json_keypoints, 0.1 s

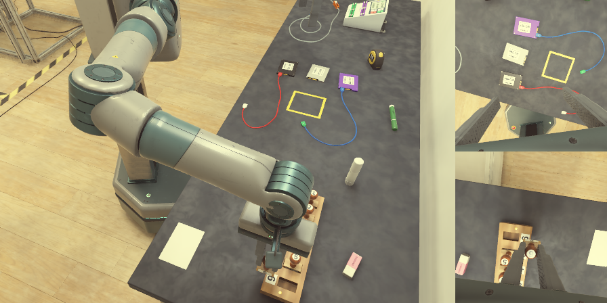R 335 -827 93, -1 1 -100, -90 43 1, 23. L 550 -89 276, 0 0 -100, 0 -100 0, 128. Base. Camera 228 -1111 755, 5 67 -74, 100 -6 1
{"right": {"points": [335.3, -828.3, 213.0, 354.1, -836.4, 92.8, 314.9, -817.9, 93.2]}, "left": {"points": [550.3, -89.6, 395.8, 550.2, -163.3, 275.6, 550.2, -15.3, 275.9]}, "base": [0.0, 0.0, 0.000]}

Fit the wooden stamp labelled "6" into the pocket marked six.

{"right": {"points": [375.3, -847.7, 203.3, 392.2, -856.0, 83.3, 357.6, -839.4, 83.4]}, "left": {"points": [550.3, -89.5, 395.8, 550.1, -163.3, 275.6, 550.1, -15.3, 275.9]}}
